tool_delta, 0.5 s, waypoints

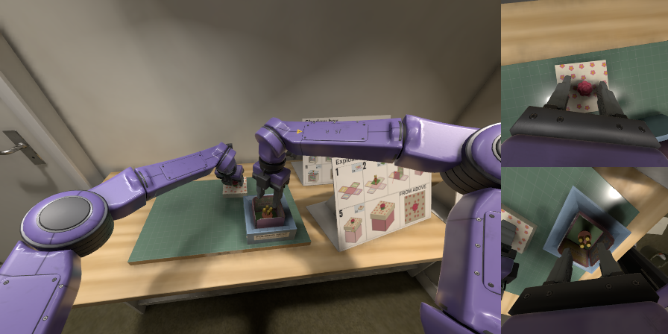R 57 393 357, 0 100 0, 77 0 -63, 48. L -67 472 521, 11 89 45, 97 0 -23, 50. Base. Camera 538, 0 60 80, 100 0 0

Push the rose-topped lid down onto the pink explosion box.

R500500497500500500540 L500500500500500501471 B500500500
